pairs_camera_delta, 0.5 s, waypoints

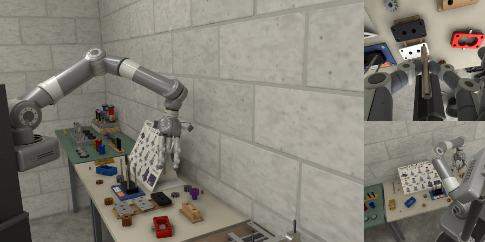R -73 154 1332, -16 98 14, 22 17 -96, 6, tips 0 -15 175, 30 95 176, 0 14 177, -30 103 173. Base. Camera 645, -3 -98 -21

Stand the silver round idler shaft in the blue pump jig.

position x=-100 y=-34 z=+89 rotation rx=+0.1 ry=+33.0 rz=+7.9 grip=-6 thumb thumb_x=+0 thumb_y=+20 thumb_z=-11 index index_x=+0 index_y=+0 index_z=+0 middle middle_x=+0 middle_y=-33 middle_z=-18 ring ring_x=+0 ring_y=+5 ring_z=-3 | base forward=+0 left=+0 turn_left=+0.0
